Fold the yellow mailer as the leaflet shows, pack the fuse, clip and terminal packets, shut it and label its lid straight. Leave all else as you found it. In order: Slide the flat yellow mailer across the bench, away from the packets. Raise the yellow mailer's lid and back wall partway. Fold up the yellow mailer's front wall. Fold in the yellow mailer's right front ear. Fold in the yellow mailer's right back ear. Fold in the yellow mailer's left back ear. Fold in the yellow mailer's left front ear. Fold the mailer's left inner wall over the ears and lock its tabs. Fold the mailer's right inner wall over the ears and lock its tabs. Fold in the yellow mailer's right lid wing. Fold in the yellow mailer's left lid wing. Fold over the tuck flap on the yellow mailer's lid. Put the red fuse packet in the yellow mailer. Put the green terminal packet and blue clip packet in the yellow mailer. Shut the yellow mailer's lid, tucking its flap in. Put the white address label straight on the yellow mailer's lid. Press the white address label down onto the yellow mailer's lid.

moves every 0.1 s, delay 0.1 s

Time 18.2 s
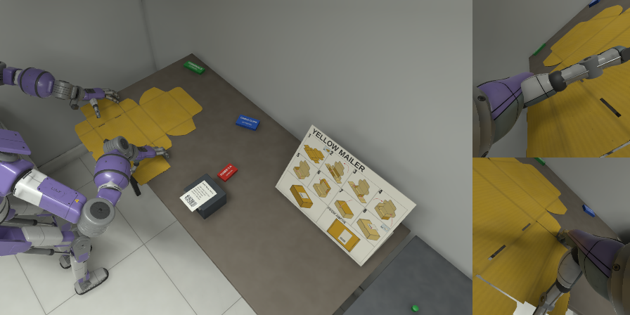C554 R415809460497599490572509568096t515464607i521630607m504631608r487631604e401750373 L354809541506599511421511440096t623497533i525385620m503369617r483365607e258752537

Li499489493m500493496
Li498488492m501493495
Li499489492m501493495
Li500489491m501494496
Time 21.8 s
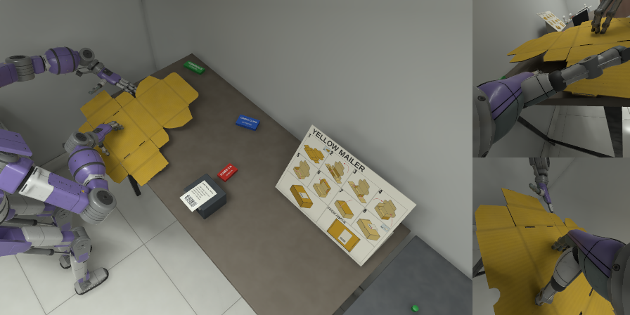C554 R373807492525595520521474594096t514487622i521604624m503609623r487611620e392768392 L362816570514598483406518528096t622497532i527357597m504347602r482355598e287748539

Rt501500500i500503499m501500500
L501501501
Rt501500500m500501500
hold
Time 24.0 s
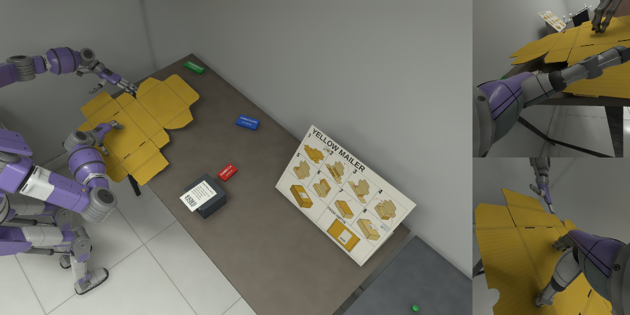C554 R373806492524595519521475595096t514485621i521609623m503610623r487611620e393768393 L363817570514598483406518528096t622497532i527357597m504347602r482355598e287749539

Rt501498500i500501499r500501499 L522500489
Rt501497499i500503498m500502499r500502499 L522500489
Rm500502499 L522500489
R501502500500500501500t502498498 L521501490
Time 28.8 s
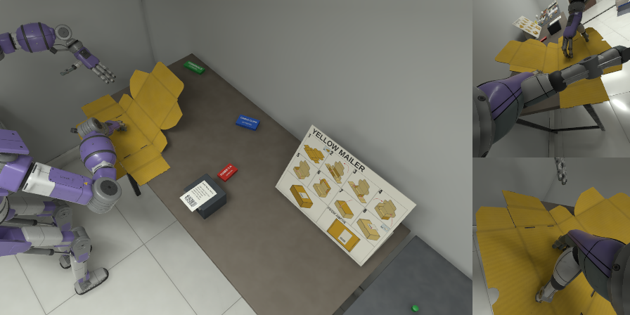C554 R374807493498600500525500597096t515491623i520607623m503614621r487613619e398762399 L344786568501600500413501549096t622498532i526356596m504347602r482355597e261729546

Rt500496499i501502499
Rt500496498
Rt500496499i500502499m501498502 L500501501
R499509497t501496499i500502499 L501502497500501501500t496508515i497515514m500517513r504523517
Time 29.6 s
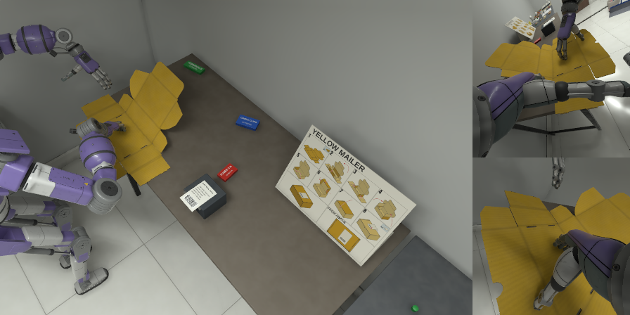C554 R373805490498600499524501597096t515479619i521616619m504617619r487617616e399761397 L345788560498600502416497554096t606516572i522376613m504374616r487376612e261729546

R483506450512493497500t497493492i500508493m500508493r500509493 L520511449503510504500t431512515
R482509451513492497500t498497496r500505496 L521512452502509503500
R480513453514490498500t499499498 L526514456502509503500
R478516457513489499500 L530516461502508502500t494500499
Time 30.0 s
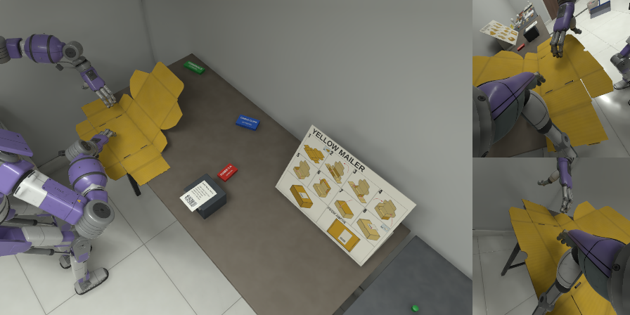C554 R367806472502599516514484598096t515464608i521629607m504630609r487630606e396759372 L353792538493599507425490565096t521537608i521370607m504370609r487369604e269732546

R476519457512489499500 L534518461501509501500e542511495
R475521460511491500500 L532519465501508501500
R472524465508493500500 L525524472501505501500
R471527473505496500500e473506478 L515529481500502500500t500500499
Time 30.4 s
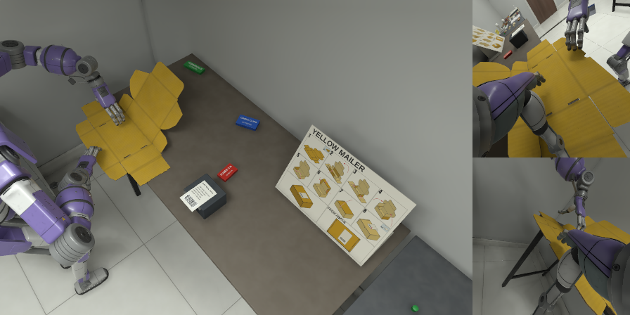C554 R359811457501595532501468595096t515464606i521630607m504630608r487631605e386752350 L365798524491599510433487573096t515536607i521370607m504370609r487369604e285736544

R481533486501502500500e475517491 L506526491
R494535500498506500500e480524503 L502519498
R507525511498507500500e491520510 L499513501
R516508516499505500500e502511512 L499511501m498499501
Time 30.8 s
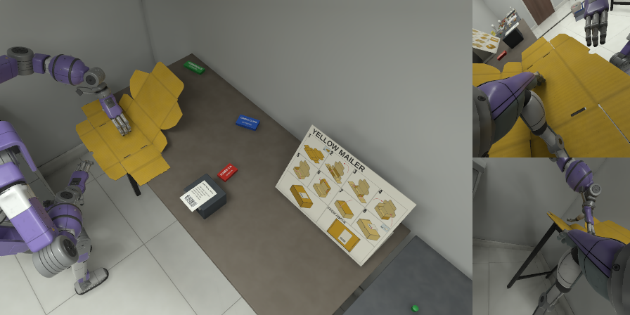C554 R349824448500593537499463593096t515464606i521630607m504630608r487631605e376758345 L371807517492599510435487575096t515536606i521370607m505370607r487369604e290741542

R513490512499503500500e510499507 Lm498499502
R506477505e513491502 L499509500503500504500m497499503
R505469502498498500500e519483501
R507467502497496500500r499502498e524479504 Lm498502504
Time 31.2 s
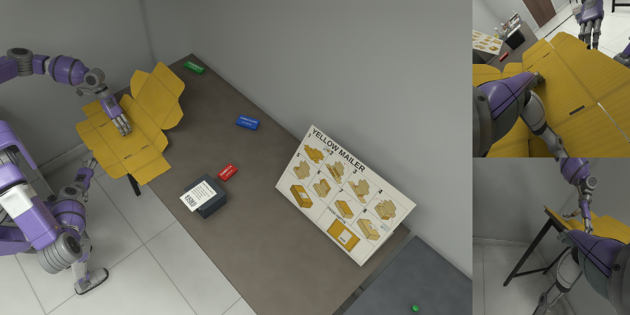C554 R353824452502594535505465593096t515464606i521630607m504630608r488629606e378759348 L371809517495600508435491575096t515536606i521370607m505368605r487369604e290742541

R512467506496496500500r499504497 Lm499504505
R517470509495496500500r499506496 Li501502501
R521473512493496500500r498507495 Lm501506506
R523477515492496500500r498507495 Lm501507506
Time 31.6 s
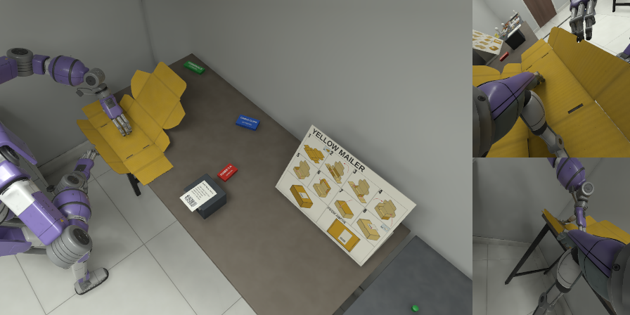C554 R358811454500596530500470596096t515464606i521630607m504630608r489627607e388751351 L371809517495600508435491575096t515536606i521370606m502366605r487369604e290742541

R525481518492496500500r497506495 Lm502508507
R526486519491497500500 L497508500
R528492521489499500500 Lm502509507
R527497521489500499500 Lm503510507
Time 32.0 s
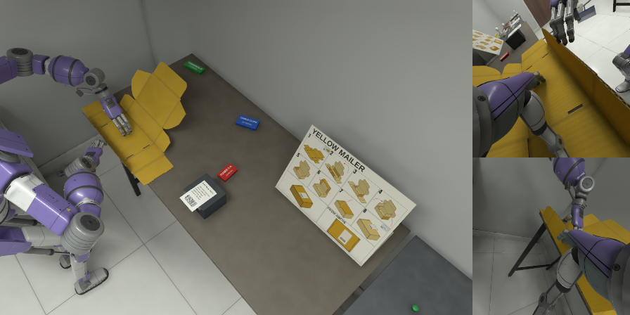C554 R367804460499598518495482598096t515464606i521630607m504630608r489631604e397745359 L372809517495600508434491575096t515536606i521371607m502366606r487369604e289742541

R518500514492500499500r496504497 Li500499500
R508499505497500500500 Lm504511507
R496495490504496501500r495504498 Lm504512507
R488492476508492501500
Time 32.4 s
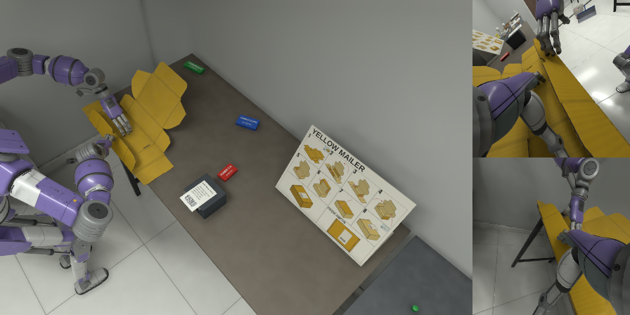C554 R374803464500600507494493600096t515464606i521630607m504630608r489632603e402745367 L372809517495600508434491575096t515536606i522370607m502366607r487369604e289742541

R489497466509489501500r496501500 Lm504513507
R494503460508487502500r497499501 Lm505513507
R501507460505488502500
R506509462503491501500r500498502 Lm505514508
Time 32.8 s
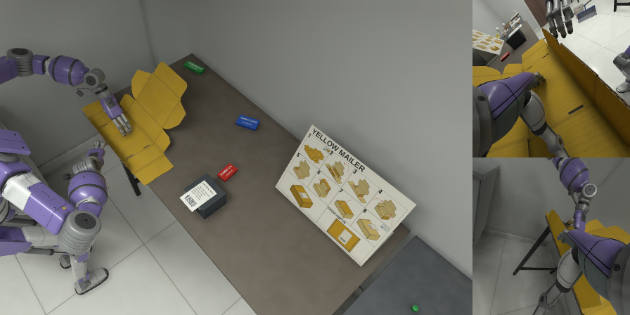C554 R370801452496598519479481596096t515464606i521630607m504630608r485634602e397734353 L372808517495600508434491575096t515536606i522370607m503367607r487369604e290742541

R512508465500494500500r503497502
R518506467497496499500
R517504474496497499500 Lm505515508
R509502486
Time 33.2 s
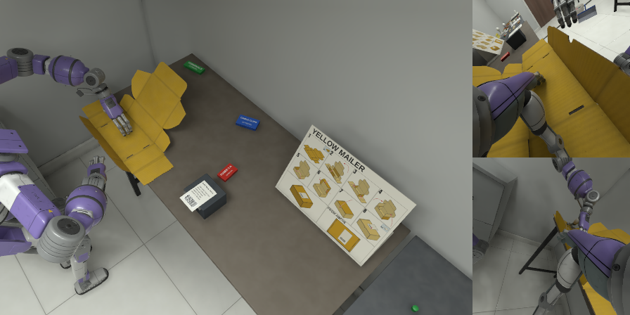C554 R374804437495598519470480593096t515464606i521630607m504630608r486631604e393723343 L372808517495600508434491575096t515536606i522370607m503368607r487369604e290742541

R504501495
Lm505515508
R500500500499500500500 Lm504516508
hold
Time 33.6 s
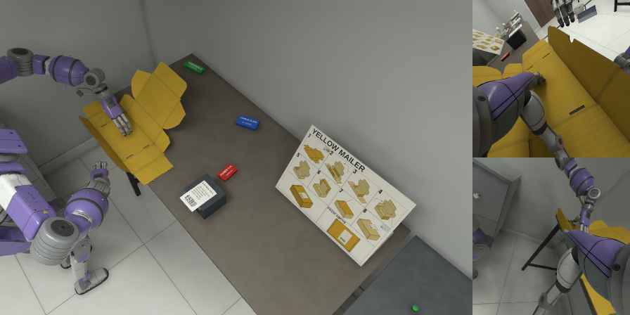C554 R377805433494598517469482593096t515464606i521630607m504630608r487631604e391721342 L372808517495600508434491575096t515536606i522370607m504368607r487369604e290742541

hold
R503500499499500500500
R518501489494503498500
R534501482490506497500 Lm503515508
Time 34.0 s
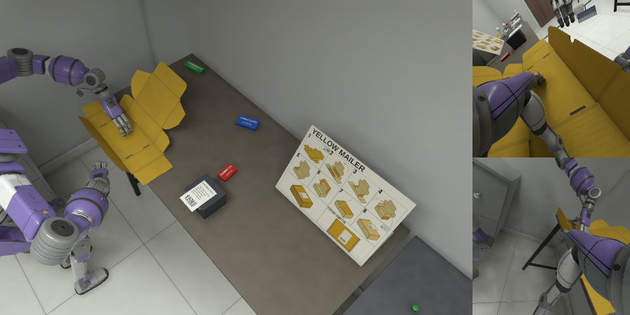C554 R377805433495599516468483593096t515464606i521630607m504630608r487631604e391721342 L372808517495600508434491575096t515536606i522370607m505369607r487369604e290742541

R539500492493505498500
R534497509
R532496520500499500500
R530496525501498500500e516510519 Lm502514508
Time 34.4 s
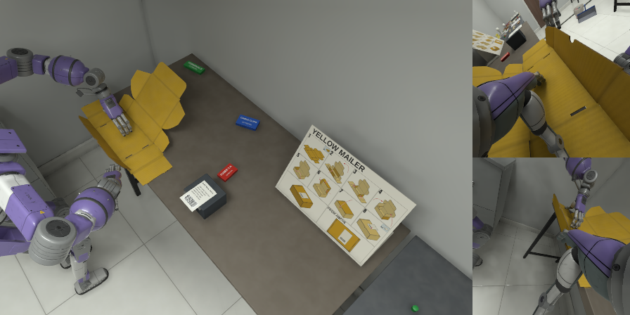C554 R389805428498600507474492596096t515464606i521630607m504630608r487631604e391720342 L372808517495600508434491575096t515536606i522370607m505370608r487369604e290742541

R528497527501495500500e519509524
R527498528500491500500e519511526
R521498531500489500500e519514530 Lm501513508
R514498533500488500500
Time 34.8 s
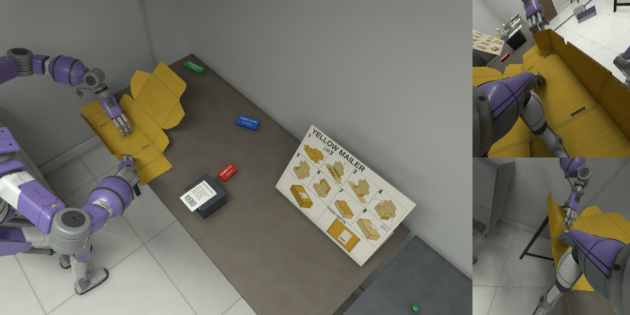C554 R403803440497600508466491594096t515464606i521630607m504630608r488630605e399724351 L372808517495600507434491575096t515536606i522370607m505371609r487369604e290742541

R510498535500487500500
R505498534500487500500 Lm501512507
R496499529500488499500
R487501524499489499500m500501500 Lm500511506
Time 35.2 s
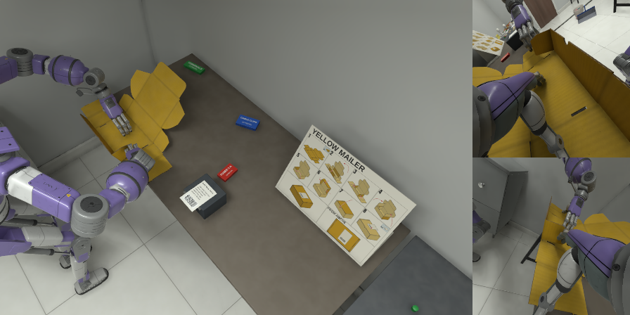C554 R407802454495600507449491586096t515464606i521629607m504630608r487631604e406730366 L372808517496600507434492575096t515536606i522370607m505371609r487369604e289742541

R478505515498492499500
R473508507498496499500i500501499
R472510501499498499500 Lm500510506
R477508499499499499500i501501499e500498500
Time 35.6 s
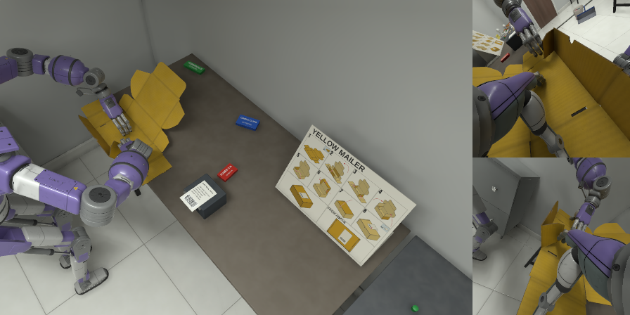C554 R399804461496600505439493579096t515464606i521629607m504631608r487631604e408733373 L372808517496600507435492575096t515536606i522370607m505371609r487369604e289742541

R497489501499502499500 Lm500509506
R518469504500505500500 Lm500509505
R534465499500507500500 Lm500508505
R541472493499508500500
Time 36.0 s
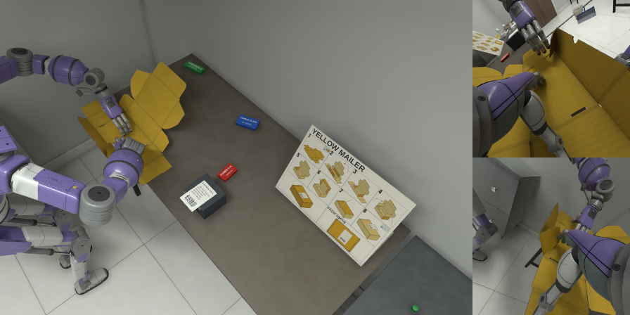C554 R397799461497600504441495581096t515464606i521630606m504631608r487631604e409730372 L372808517495600507435492575096t515536606i522370607m505371609r487369604e289742541

R546476489499509499500i500500501 Lm500508505
R547481489499509499500 Lm500507505
R549493493498508500500
R550507498498506500500e506501516
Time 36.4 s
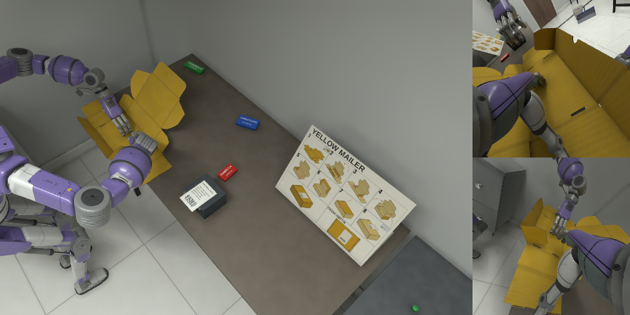C554 R415789457499600504452496587096t515464606i521630607m504631608r487631604e408726368 L372808517495600507435491575096t515536606i522370607m504371608r487369604e289742541

R552514501498505499500 Lm500507505
R552514501499504498500
R549513501499504498500 Lm499506506
R544513501498504499500
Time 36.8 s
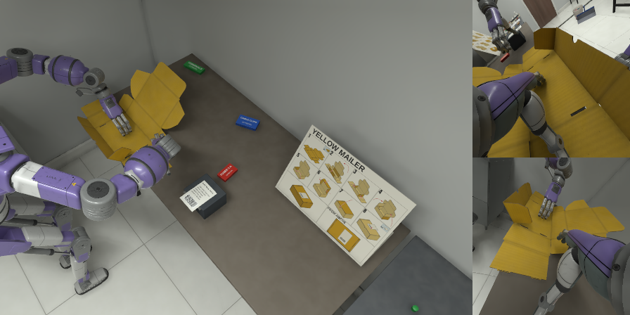C554 R437792457499600502458498591096t515464606i521630607m504631608r487631604e410727377 L372808517495600507435491575096t515536606i522370607m504371608r487369604e289742541

R530509501499503499500
R516505501
Lm499506505
hold
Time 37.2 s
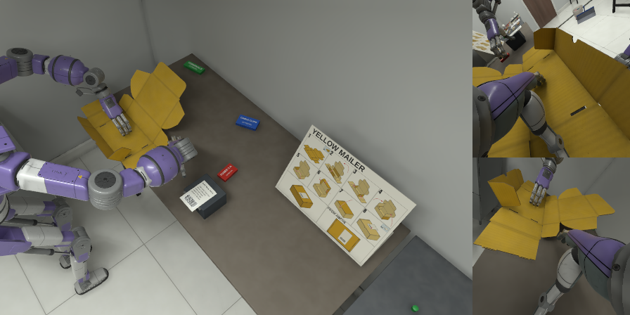C554 R449796457500600501462499593096t515464606i521630607m504631608r487631604e412730386 L372808517495600507435492575096t515536606i522370607m504370608r487369604e289742542

hold
hold
hold
R502501501
Lm499505505
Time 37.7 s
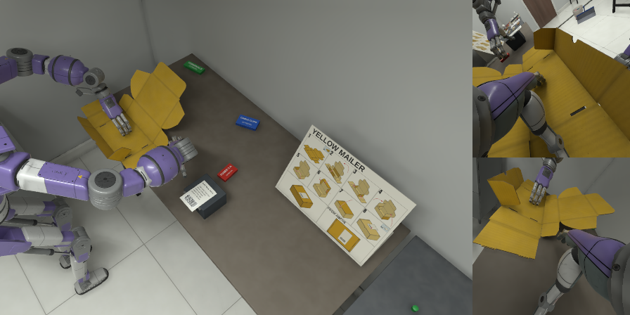C554 R450796457500600500462500593096t515464606i521630607m504631608r487631604e412730386 L371808517495600507435492575096t515536606i522370607m504370608r487369604e289742541

hold
R501501500 Lm499505504
hold
R501504502
R503519512
R504534523
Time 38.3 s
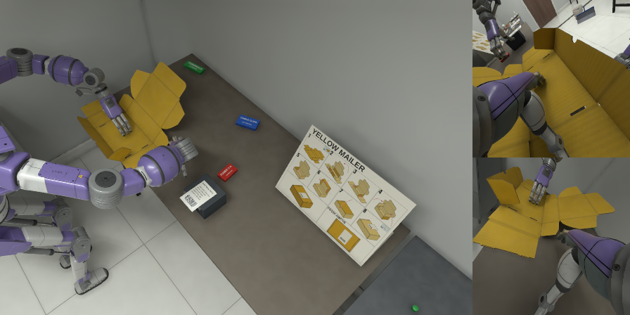C554 R450797457500600501462500593096t515464606i521630607m504631608r487631604e412731386 L371808517495600507435491575096t515536606i522370607m504370608r487369604e289742541

R497533530499499500500
R489519529500497500500e498508526
R483504516503496501500e499501502
R480494501506497502500e501498478 Lm499505505
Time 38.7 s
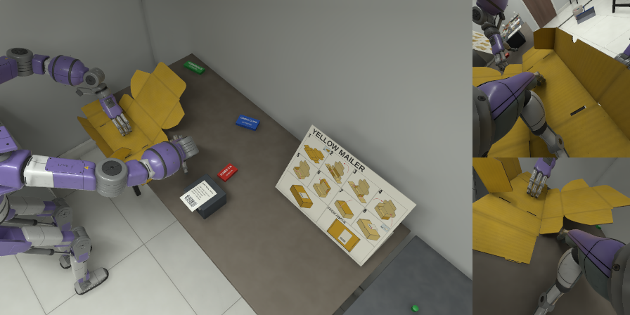C554 R447808469500600501459499591096t515464606i521630607m504631608r487631604e411737400 L371808517495600507435491575096t515536606i522370607m504370608r487369604e289742541

R477487491506499503500 Lm499505505
R473484489504500502500
R471482493502501501500i501500499
R469483499501502501500i501500499
